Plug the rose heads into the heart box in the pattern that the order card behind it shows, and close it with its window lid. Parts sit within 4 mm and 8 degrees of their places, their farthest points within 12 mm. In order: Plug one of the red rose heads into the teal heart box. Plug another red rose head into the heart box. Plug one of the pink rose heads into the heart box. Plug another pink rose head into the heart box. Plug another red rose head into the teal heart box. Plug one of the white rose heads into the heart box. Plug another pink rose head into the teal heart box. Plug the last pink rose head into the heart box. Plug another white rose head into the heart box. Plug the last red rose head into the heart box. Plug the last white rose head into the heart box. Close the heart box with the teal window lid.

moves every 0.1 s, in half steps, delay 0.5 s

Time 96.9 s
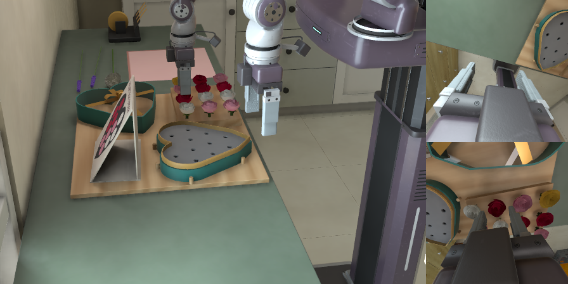C529 R482670632500600500484500599051e500546632 L525636514500600500475500597094e543512522

hold
R503510501
R503522501500500500497
R502530499
R502532499501500502497
R503524501
R503512501500500500497
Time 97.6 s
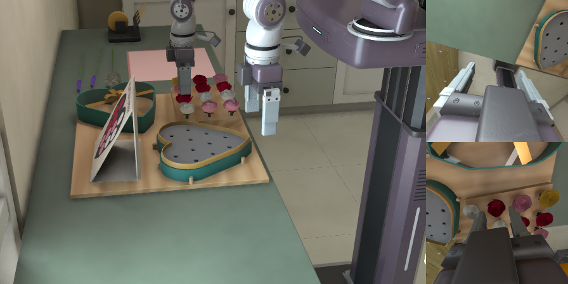C529 R482670632500600500484500599051e500546632 L525636515500600500475500597094e543512522

R503506501
R502502499500500500497
R502500499
R502500499500500500497
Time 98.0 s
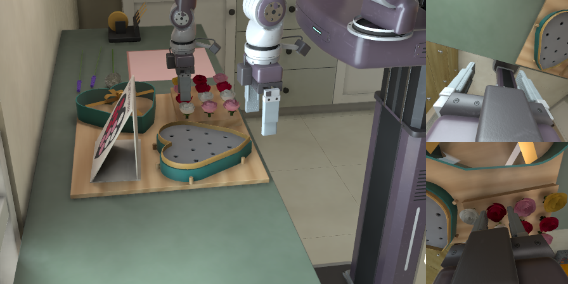C529 R482676632500600500484500599045e499551632 L525636515500600500475500597094e543512522

hold
R500494500500500500497
R502478499500500500497
R502460499501500502497
